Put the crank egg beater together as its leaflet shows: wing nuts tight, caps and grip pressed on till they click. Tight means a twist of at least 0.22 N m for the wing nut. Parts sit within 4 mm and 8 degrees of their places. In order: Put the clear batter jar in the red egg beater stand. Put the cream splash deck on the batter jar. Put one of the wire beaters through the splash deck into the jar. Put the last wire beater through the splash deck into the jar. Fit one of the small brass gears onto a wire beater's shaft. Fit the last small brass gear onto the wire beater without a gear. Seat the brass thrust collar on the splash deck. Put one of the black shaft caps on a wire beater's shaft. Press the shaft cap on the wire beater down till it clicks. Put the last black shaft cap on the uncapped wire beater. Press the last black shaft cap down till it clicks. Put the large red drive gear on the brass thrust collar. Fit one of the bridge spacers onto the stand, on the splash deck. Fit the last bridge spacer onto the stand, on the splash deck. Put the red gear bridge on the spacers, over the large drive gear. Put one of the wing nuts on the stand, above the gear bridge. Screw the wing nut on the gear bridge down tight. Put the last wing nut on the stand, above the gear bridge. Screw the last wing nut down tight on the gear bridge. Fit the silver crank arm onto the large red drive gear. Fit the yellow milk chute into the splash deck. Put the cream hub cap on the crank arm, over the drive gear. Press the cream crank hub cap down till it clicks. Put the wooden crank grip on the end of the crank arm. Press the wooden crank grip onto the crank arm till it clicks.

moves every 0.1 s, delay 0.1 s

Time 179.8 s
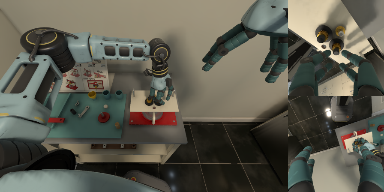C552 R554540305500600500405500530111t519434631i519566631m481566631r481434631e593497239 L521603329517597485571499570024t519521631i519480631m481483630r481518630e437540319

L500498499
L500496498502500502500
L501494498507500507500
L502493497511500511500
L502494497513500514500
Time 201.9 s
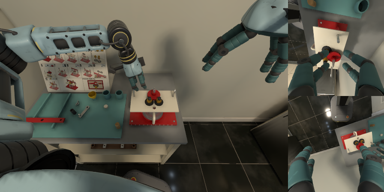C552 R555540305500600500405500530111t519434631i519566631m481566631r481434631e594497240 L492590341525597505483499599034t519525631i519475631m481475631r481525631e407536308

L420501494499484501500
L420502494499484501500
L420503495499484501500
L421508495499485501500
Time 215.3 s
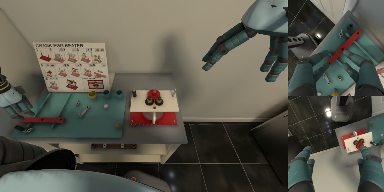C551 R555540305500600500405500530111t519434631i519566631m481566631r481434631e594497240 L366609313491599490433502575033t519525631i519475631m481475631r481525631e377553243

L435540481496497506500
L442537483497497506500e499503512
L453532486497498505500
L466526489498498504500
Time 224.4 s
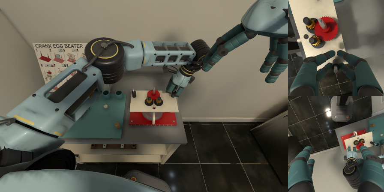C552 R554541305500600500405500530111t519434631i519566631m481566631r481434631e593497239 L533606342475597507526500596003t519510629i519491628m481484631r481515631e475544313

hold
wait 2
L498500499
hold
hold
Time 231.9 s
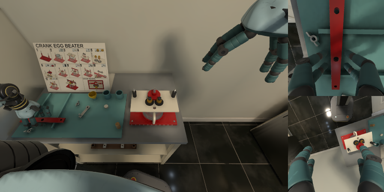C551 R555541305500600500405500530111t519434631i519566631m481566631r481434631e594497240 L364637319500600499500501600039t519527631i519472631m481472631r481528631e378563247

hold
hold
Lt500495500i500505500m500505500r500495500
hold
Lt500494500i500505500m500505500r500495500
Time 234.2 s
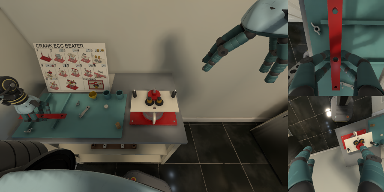C551 R555541305500600500405500530111t519434631i519566631m481566631r481434631e594497240 L372626321500600500500500600020t519517631i519480631m481481631r481518631e378562245

L561445508
L562444508
L563444508e498493530
L564445508e499493536
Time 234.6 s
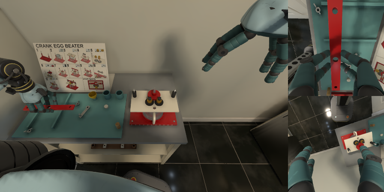C551 R555541305500600500405500530111t519434631i519566631m481566631r481434631e594497240 L390610324499600500500500600020t519517631i519480631m481481631r481518631e378560248

L566447508
L569453508
L573462509500501499500
L578473509
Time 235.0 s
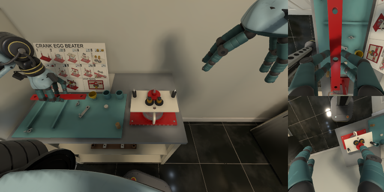C551 R555541305500600500405500530111t519434631i519566631m481566631r481434631e594497240 L410593327499600500500500600020t519517631i519480631m481481631r481518631e377557260

L581483510
L583490510
L584495510
L585497510
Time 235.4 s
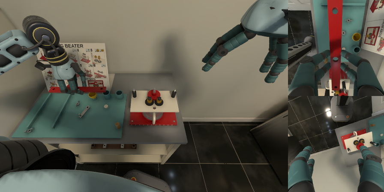C551 R555541305500600500405500530111t519434631i519566631m481566631r481434631e594497240 L434587330499600500500500600020t519517631i519480631m481481631r481518631e382549278

L585498509e543474559
L585498509500500498500e552474557
L585498510e558476553
L585498510e562479548
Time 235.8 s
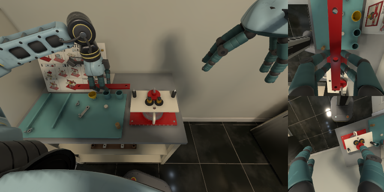C552 R555541305500600500405500530111t519434631i519566631m481566631r481434631e594497240 L460586334499600499501501600020t519517631i519480631m481481631r481518631e394541297

L585498510
L585499510
L585500510
L580503509t500488495r500486495
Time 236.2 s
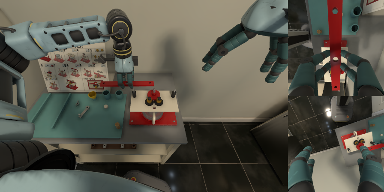C552 R555541305500600500405500530111t519434631i519566631m481566631r481434631e593497240 L485586338500600499500501600020t519517631i519480631m481481631r481518631e414535311

L571509507
L554515505
L535520503
L519519501
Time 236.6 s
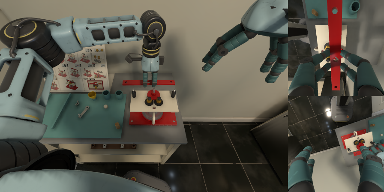C552 R554541305500600500405500530111t519434631i519566631m481566631r481434631e593497239 L505587340500600499501501600020t519517631i519480631m481481631r481518631e434535318

hold
L503506499500500499500
hold
L500500499
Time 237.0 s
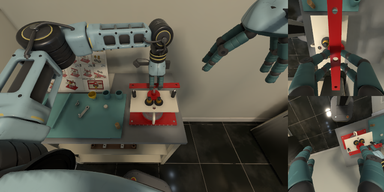C552 R554541305500600500405500530111t519434631i519566631m481566631r481434631e593497239 L512592341500600499500501600020t519517631i519480631m481481631r481518631e439537319

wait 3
L499499499
L498499499
hold
hold
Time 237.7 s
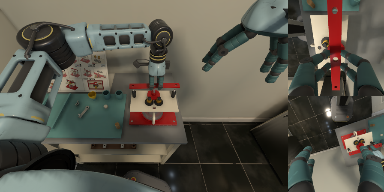C552 R554541305500600500405500530111t519434631i519566631m481566631r481434631e593497239 L512593341501600499500501600020t519517631i519480631m481481631r481518631e439537319

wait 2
L501502499501501500500
L502505499501502501500
L502507499
L501507499
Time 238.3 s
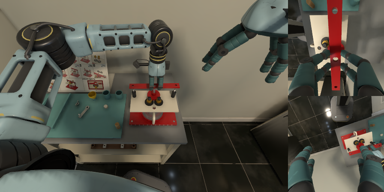C552 R554541305500600500405500530111t519434631i519566631m481566631r481434631e593497239 L512594341501600499501501600020t519517631i519480631m481481631r481518631e439537319

L500507499
L500507499
L499507499
L499507498
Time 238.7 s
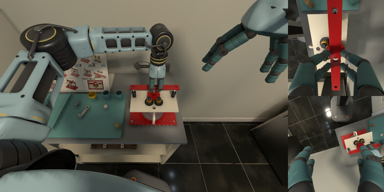C552 R554541305500600500405500530111t519434631i519566631m481566631r481434631e593497239 L513596341500600500502500600020t519517631i519480631m481481631r481518631e439538319

L499507498
L500507499
L500512499
L500516499
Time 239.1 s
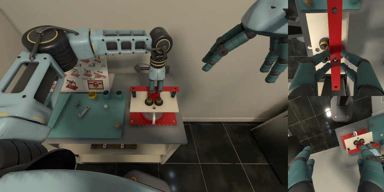C552 R554541305500600500405500530111t519434631i519566631m481566631r481434631e593497239 L513598341500600500502500600020t519517631i519480631m481481631r481518631e439539319

L500514499
hold
hold
hold
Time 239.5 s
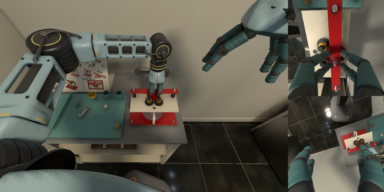C552 R554541305500600500405500530111t519434631i519566631m481566631r481434631e593497239 L513603341500600500502500600020t519517631i519480631m481481631r481518631e440541320

hold
Lt500494498i500510497m500509497r500493498
Lt500500501i500501500m500499500r500499500
Lt500502500i500498500m500498500r500502500
Lt500504500i500496500m500496500r500504500
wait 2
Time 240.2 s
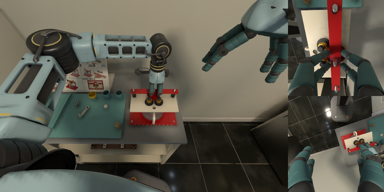C552 R554541305500600500405500530111t519434631i519566631m481566631r481434631e593497240 L513603341500600500502500600025t519519631i519478631m481478631r481520631e440541320

Lt500502500
Lt500502500r500501500
Lr500501500
Li500501500
L499494499e501494499
L499487499
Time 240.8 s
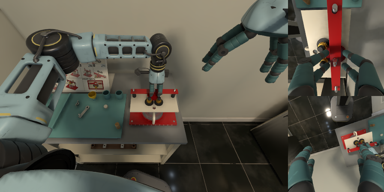C552 R554541305500600500405500530111t519434631i519566631m481566631r481434631e593497239 L513603341500600500502500600031t519523631i519476631m481477631r481523631e440541320

L498474499500499500500
L495461499500498500500
L481457500500493500500
L458463501500485500500
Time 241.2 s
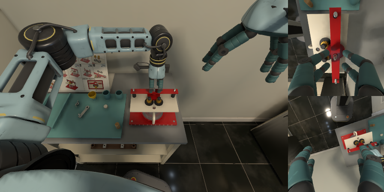C552 R554540305500600500405500530111t519434631i519566631m481566631r481434631e593497239 L512595341500600500501500600030t519523631i519477631m481476631r481523631e439537319

L437474503500477500500
L423486504500472500500
L416494505499469500500
L414499504499468501500
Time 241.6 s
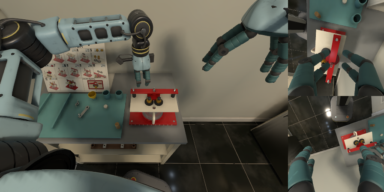C552 R554540305500600500405500530111t519434631i519566631m481566631r481434631e593497239 L494587343501600501478500598030t519523631i519477631m481476631r481523631e425534316

L414501504499467501500
L415501504499467501500
L414502504499467501500e448512460
L414503504499468501500
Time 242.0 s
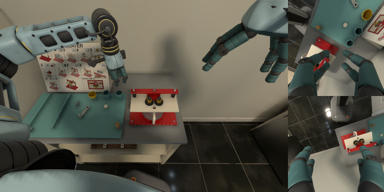C552 R555540305500600500405500530111t519434631i519566631m481566631r481434631e594497240 L468587345501600500446501584030t519523631i519477631m481476631r481523631e404538306

L415510503499468501500
L418519503499469501500
L423532503499471501500
L429544502499473501500
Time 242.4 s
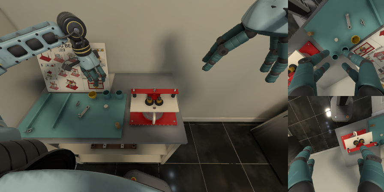C551 R555540305500600500405500530111t519434631i519566631m481566631r481434631e594497240 L442590346502600500421502561030t519523631i519477631m481476631r481523631e390543292

L435553502500475501500
L438559502500476501500
L440561502500477501500
L441563501500477501500
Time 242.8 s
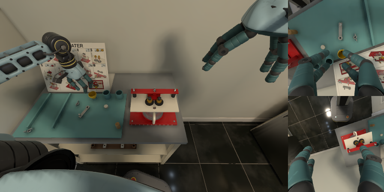C551 R555540305500600500405500530111t519434631i519566631m481566631r481434631e594497240 L422606348502600499408502538030t519523631i519477631m481476631r481523631e383550282

L444560501500479502500
L450556501501481502500
L459548500501485502500
L471538500501489501500
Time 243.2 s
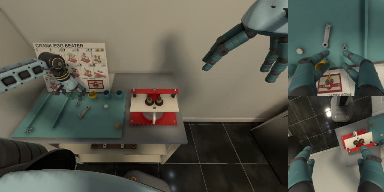C551 R555540305500600500405500530111t519434631i519566631m481566631r481434631e594497240 L405625349502600499401502517030t519523631i519477631m481476631r481523631e382552278

L482526499501493501500
L490515499
hold
hold
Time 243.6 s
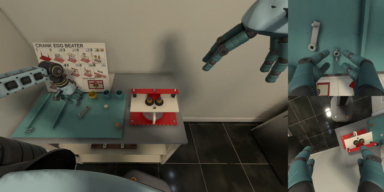C551 R555540305500600500405500530111t519434631i519566631m481566631r481434631e594497240 L399633349501600499400501509030t519523631i519477631m481476631r481523631e382553278

hold
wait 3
L502499499
hold
hold
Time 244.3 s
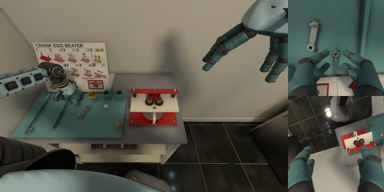C551 R555540305500600500405500530111t519434631i519566631m481566631r481434631e594497240 L399634349501600500400501509030t519523631i519477631m481476631r481523631e382553278

hold
hold
L501504497500499500500t500495500i500506500m500505500r500495500
L501509496501498501500
L501512496r500495500
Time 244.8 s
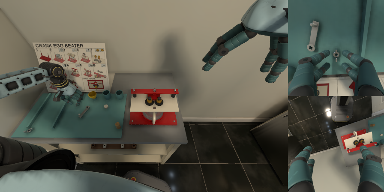C551 R555540305500600500405500530111t519434631i519566631m481566631r481434631e594497240 L399634349501600500400501509026t519521631i519479631m481478631r481521631e382553278

L501512497t500499500i500503499r500498500
Lt500495499i500508498m500507498r500493498
L500504499t500498500i500504499m500503499r500497499
Lt500495498i500509497m500508497r500492497
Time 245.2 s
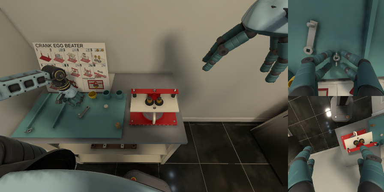C551 R555540305500600500405500530111t519434631i519566631m481566631r481434631e594497240 L399638348500600500400500507015t519517631i519485630m481483630r481516630e382553279

Lt500501501i500497501m500499501r500502501
hold
hold
Lt500496500i500503501m500503501r500497501
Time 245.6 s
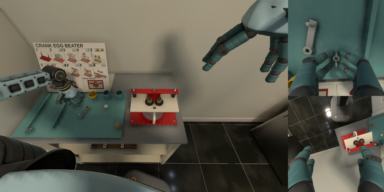C551 R555540305500600500405500530111t519434631i519566631m481566631r481434631e594497240 L399638348500600500400500507015t519517631i519485631m481485630r481516630e382553279

Lt500495499
Lt500494500m500505500
Lt500495500i500505500m500505500r500495500
Lt500496500i500505500m500505500r500495500
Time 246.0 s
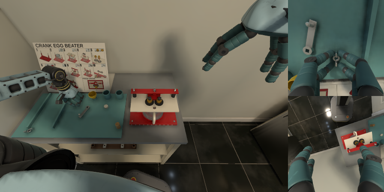C551 R555540305500600500405500530111t519434631i519566631m481566631r481434631e594497240 L399638348500600500400500507006t519511631i519489631m481488631r481512631e382553279

Lt500495500i500505500m500505500r500495500
Lt500497500i500503500m500505500r500495500
Lt499499499i500504498m500503499r500497499
Lt499495497i500510495m500508496r500491496
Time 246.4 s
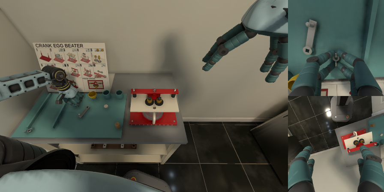C551 R555540305500600500405500530111t519434631i519566631m481566631r481434631e594497240 L399638348500600500400500507001t519508632i519491632m481492632r481509632e382553279

Lt500491495i500516492m500514492r500485492
Lt500489495i500516492m500516492r500484492
L501496499
L501491498
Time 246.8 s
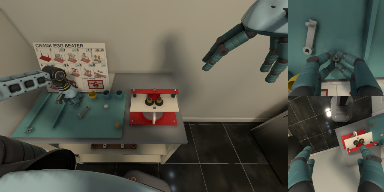C551 R555540305500600500405500530111t519434631i519566631m481566631r481434631e594497240 L399638348500600500400500507000t519508630i519493631m481493631r481508631e382553279

L503482498r500485492
L508474498500502500500
L520465498500506500500
L534460497500511500500
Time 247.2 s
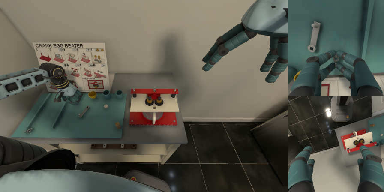C551 R555540305500600500405500530111t519434631i519566631m481566631r481434631e594497240 L400633348500600501400500508000t519508630i519493631m481493631r481507631e382553278

L550457496500516500500
L561456495500519500500
L569456494500522500500
L572457493499523500500
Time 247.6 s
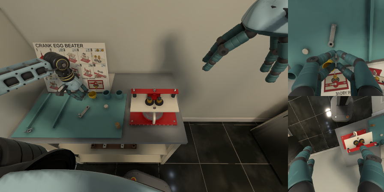C551 R555540305500600500405500530111t519434631i519566631m481566631r481434631e594497240 L413622347500600501402500522000t519508630i519493631m481493631r481507631e382552278

Re500500501 L573457493499523499500e516486531
L573458492499523499500e521481535
L574457493500524499500e524480537
L573457492500524500500e530476539
